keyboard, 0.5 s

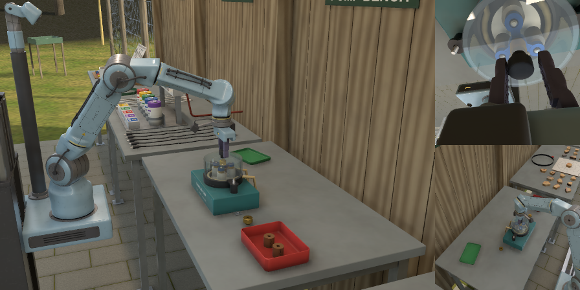R 8 506 1436, 0 100 0, 33 0 -95, 34. Base. Camera 671, 0 32 95, 100 1 0

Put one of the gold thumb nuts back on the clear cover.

> r30 s1 q2 z3
